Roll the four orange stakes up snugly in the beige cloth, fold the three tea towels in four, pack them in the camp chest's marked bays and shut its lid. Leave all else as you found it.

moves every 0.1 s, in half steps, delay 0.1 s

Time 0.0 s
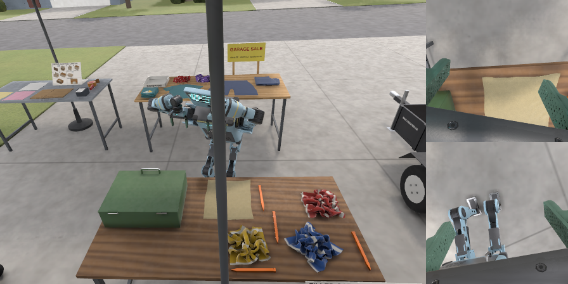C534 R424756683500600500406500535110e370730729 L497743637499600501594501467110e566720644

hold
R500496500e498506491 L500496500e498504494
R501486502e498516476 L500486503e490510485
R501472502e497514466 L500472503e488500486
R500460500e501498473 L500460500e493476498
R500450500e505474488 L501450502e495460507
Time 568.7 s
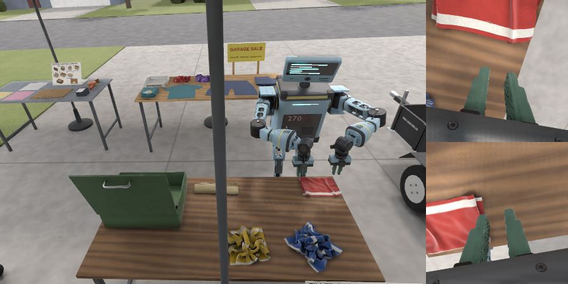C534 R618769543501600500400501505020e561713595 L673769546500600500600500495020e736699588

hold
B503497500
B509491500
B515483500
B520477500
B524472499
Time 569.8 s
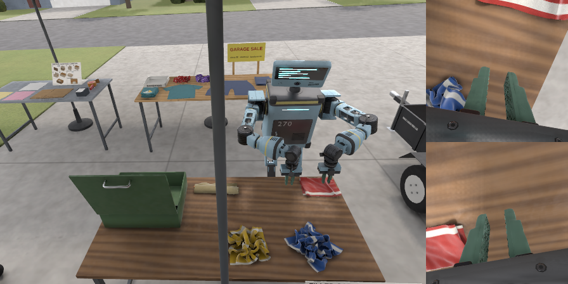C534 R593769523501600500400501505020e536713574 L648769525500600500600500495020e710699567

B526472499
B522476499
B516481500
B510488500
B505495500
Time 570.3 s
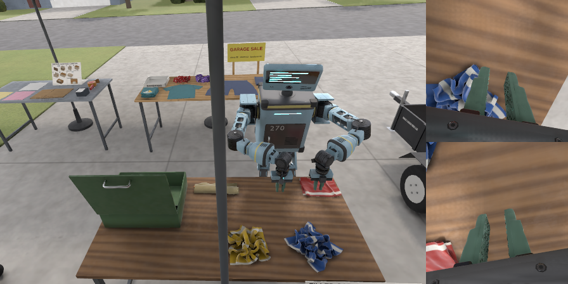C534 R580769513501600500400501505020e523714564 L635769515500600500600500495020e697699557

hold
hold
hold
hold
hold
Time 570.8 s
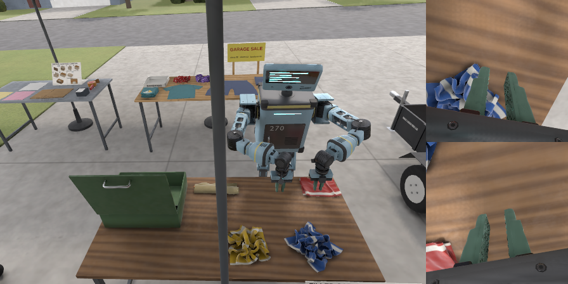C534 R580769513501600500400501505020e523713564 L635769515500600500600500495020e697699557

hold
hold
hold
R500500500e501526502
Re505546503
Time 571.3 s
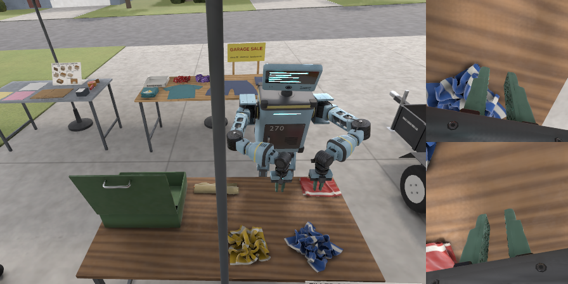C534 R580768513501600500400501505020e523713564 L635769515500600500600500495020e697699557

Re510550505
Re511546507
R500500500e514546507
Re515546505
Re518542506
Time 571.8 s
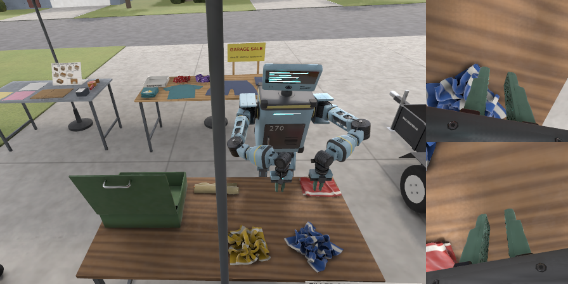C534 R580769513501600500400501505020e525726565 L635769515500600500600500495020e697700557

Re522542507
Re523540509
R502506493497498500487 L500502500500500500530
R503516482492496499500 L502508499500502500500
R507524468486494499500 L503512497500506500500
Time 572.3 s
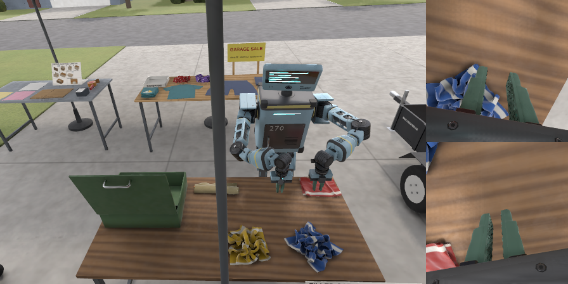C534 R580770511501600497400501503005e530736567 L635770515500600500600500494040e697700557

R509536455480490498500 L505518496500508500500
R511544448475488498500 L506520495500508500500
R511544446475488498500 L506520495500508500500
R511542446475488498500 L505520496500508500500
R513542447473488497500 L505520496500508500500
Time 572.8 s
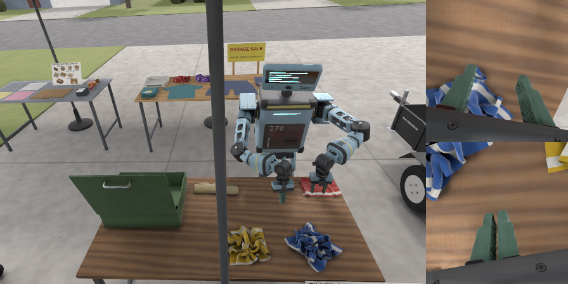C534 R583781497503597477400502493005e532739568 L636775513500600500599500487050e697703557

R513544447473488497500 L505520496500508500500
R514542446473488497500 L505520496500508500500
R514542446475488498500 L505522496500508500500
R514544446475488498500 L505524496500508500500
R513548447477490498500 L503528495500508500500
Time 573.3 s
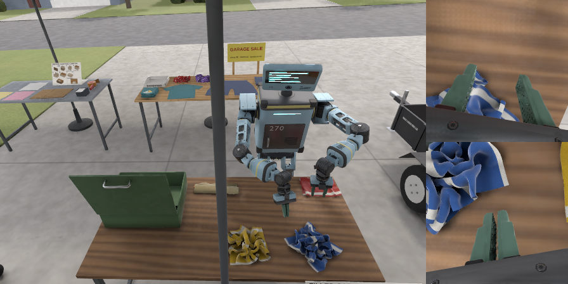C534 R586793483509589456402500481005e536743569 L638781512500600500598500480050e697706557

R514554449482494497500 L503534492500510500500
R514554451487500498500 L503538492500510500500
R515552456490500498500e571506500 L505538493500508500500
R514546461492500497500 L505536493500506500500
R510536475 L503526495500504500500
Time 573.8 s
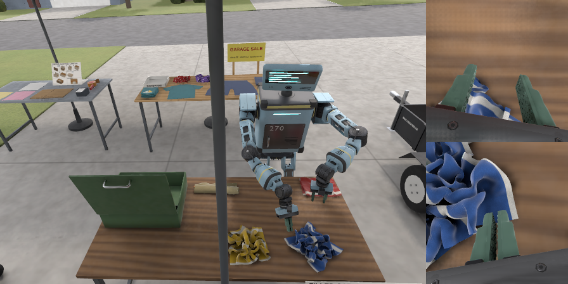C534 R589807471512583446402500478005e552744569 L639790510500600500596500472050e695712556

R505518485497502500500 L500514497500504500500
R510522499500498500500 L500508497
R516532510503496500500e550480500 L502508499
R504518499500500500500e561472500 L502508499500502500500
R487492482494504500500e548476501 L502506499
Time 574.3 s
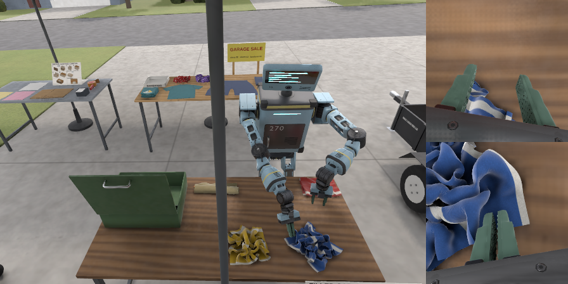C534 R591813469512583446403500478005e566739568 L639793510500600500595500470050e695714556

R491492489e520490502 L500504500
R496496495498502501500e503498500
hold
hold
hold
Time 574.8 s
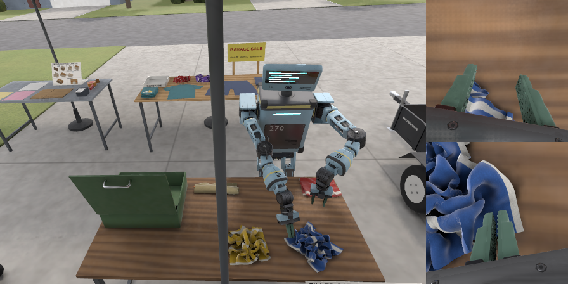C534 R590812467511582444402499479005e568738568 L639794510500600500595500469050e695714556

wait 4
R498502501
R498508504
R501508504e494506502
R501504502e492504499
Re494502500
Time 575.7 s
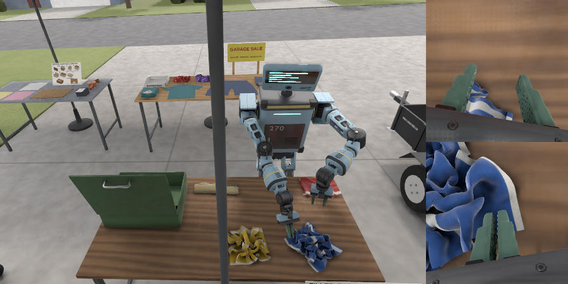C534 R590813468511582444402499479005e568739568 L639794510500600500595500469050e695714556

hold
R500500500
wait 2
R498502501
hold
R498500501
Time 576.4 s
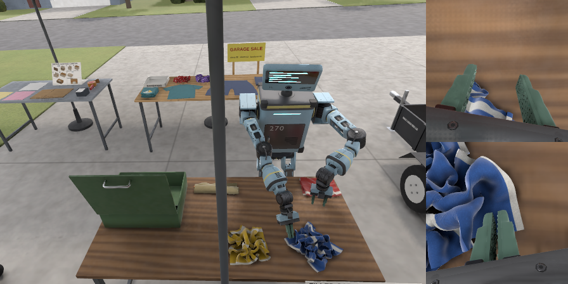C534 R590814468511582444402499479005e567739568 L639794510500600500595500469050e695714556

hold
hold
hold
hold
R500498500e518494503
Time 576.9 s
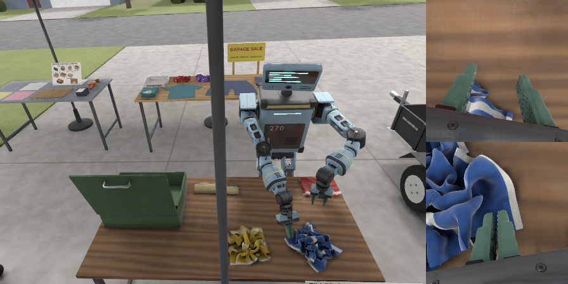C534 R590814468511582444402499479005e567739569 L639794510500600500595500469050e694714556

Re524492503
hold
hold
hold
hold
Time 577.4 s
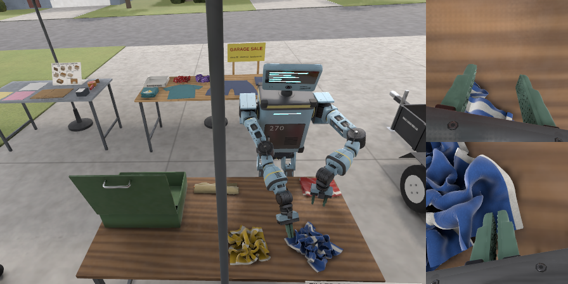C534 R590813468511582444402499479005e570738569 L639794510500600500595500469050e694714556

hold
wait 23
R502490496500502497500e454508492
R500486503503506497500e409516486
R493492519503508497500e400514488
R495494522502508499500e429504495
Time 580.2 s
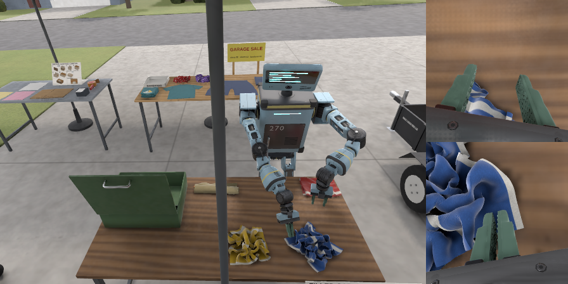C534 R590812470510583445401501483005e556740567 L639794510500600500595500469050e694714556

R496488517502508499500e456494495
R498486520503510497500
R495476528505516496500
R494474526505518496500
R495486515
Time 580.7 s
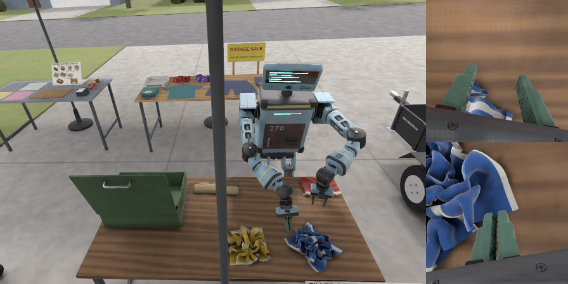C534 R588807475506584445400503494005e545739566 L639794510500600500595500469050e694714556

hold
hold
hold
R502496499 L499496498
R502494499e492500494
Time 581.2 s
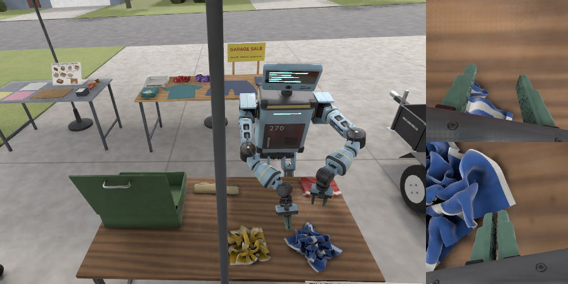C534 R588806476505584446400504496005e542738566 L639794509500600500595500469050e694714556

R500494500e480506488 L500496500e511504491
R497500500e470516484 Le515510487
Re467518480 L500494497497500500500e520510486
Re465522477 Le520516483
Re465526477 Le520520483
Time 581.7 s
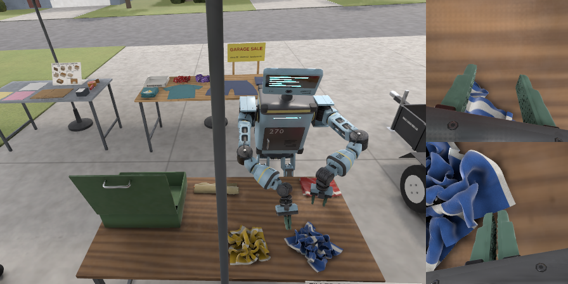C534 R588806476505584446400504496005e537741563 L639794510500600500595500469050e697716554

Re468528478 Le518522484
R499494498e472530479 Le517524486
R500498500e476530481 Le514526488
Re480530483 L500498500e511526488
R500498500e484528485 L500500500e509526489
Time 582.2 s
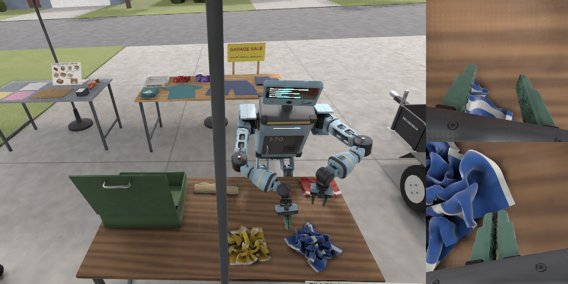C534 R588806476505584446400504496005e528751556 L639793509500600499595500469050e703724549

Re487524488 Le506524492
R500500500e491520489 L500500500503500500500e505520493
R500504500e493518492 L500502500e503516495
Re496514495 L500504500e502512496
Le502508499
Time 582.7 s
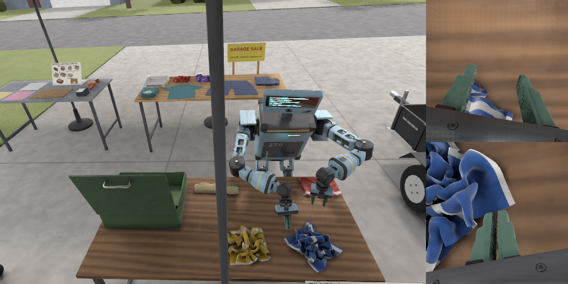C534 R588806476505584446400504496005e526755554 L639794510500600500595500469050e704728548

hold
hold
R502504499
R502510493503500500500
R501514486
R502520477506500500500
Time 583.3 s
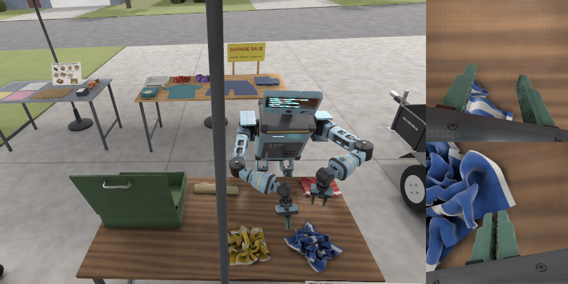C534 R588807475505584447400504496005e527756554 L639794510500600500595500469050e705729548

R504526470506500500500
R504528468506500500500
R501530473
R499526480
R498522489
